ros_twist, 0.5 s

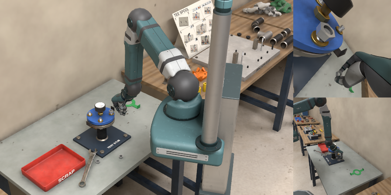R 404 -354 83, -12 -19 -97, 87 -49 -1, 6, tips 16 32 124, 15 61 125, 7 45 62. Base. Camera -112 1333 1333, 19 -81 -55, -97 -23 0

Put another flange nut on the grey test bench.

twist: {linear: {x: -0.006, y: -0.005, z: -0.113}, angular: {x: 0.00, y: 0.00, z: -0.02}}
gripper: {position: 0.000}
thumb: {thumb_x: 0.000, thumb_y: 0.000, thumb_z: 0.000}
index: {index_x: 0.000, index_y: 0.000, index_z: 0.000}
middle: {middle_x: 0.000, middle_y: 0.000, middle_z: 0.000}
cmd_vel: {linear: {x: 0.000, y: 0.000}, angular: {z: 0.000}}
